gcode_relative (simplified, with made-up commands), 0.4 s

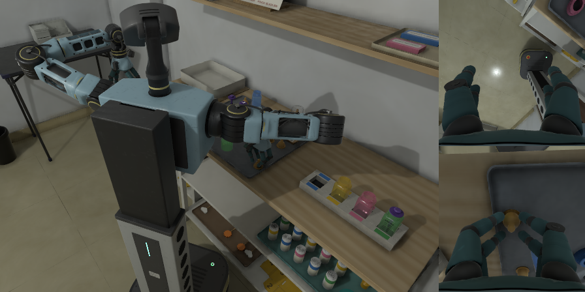R 332 -269 39, -1 0 -100, 51 86 0, 22, tips 19 -19 131, 19 19 131, -19 19 131, -19 -19 131. L 329 342 289, 0 0 -100, 0 -100 0, 112, tips 19 66 131, 19 -66 131, -19 -66 131, -19 66 131. Base. Camera -639 -440 893, 73 27 -62, 34 -94 0

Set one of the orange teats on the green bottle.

T1 G91 G1 X0.0 Y0.3 Z-9.5 A0.0 B0.0 C0.0 S21.8
